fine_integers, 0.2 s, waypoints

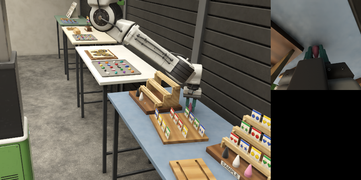R 850 79 23, 1 0 -100, 86 -51 1, 25. Base. Camera 50 -1043 671, 35 86 -38, 93 -36 5
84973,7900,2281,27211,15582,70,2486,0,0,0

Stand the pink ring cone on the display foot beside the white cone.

84973,7900,5281,27313,15631,63,0,36,-7,0
